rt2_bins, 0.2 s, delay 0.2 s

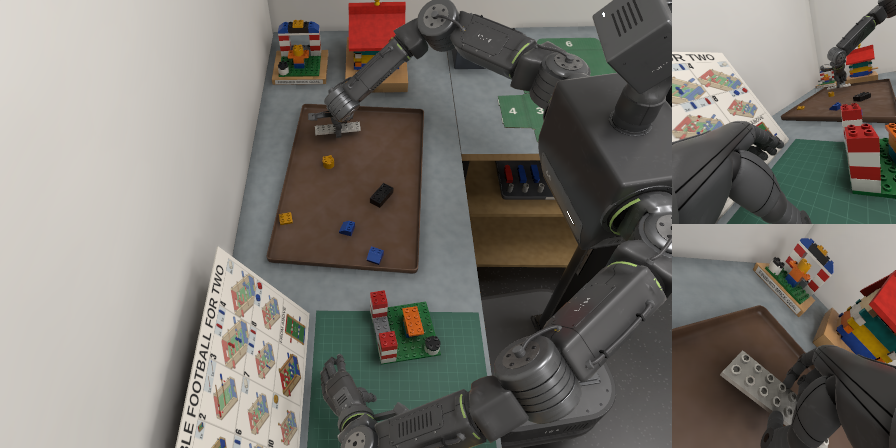R 502 -521 21, 0 0 -100, -10 -99 0, 16, tips 14 18 91, 16 57 92, 5 36 55, -8 34 49, -18 33 45. L 577 228 66, -28 -51 -81, -56 78 -30, 81, tips 13 10 103, 18 -89 104, 3 -90 105, -11 -90 102, -24 -88 86. Base. Camera 626 634 1093, -5 -61 -79, -99 14 -5

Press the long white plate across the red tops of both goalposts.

0 128 128 128 128 128 128 251 128 128 128 128 128 128 128 129 127 128 128 128 128 129 127 128 128 128 128 128 128 0 128 128 128 128 128 128 128 128 128 128 128 128 128 128 128 128 128 128
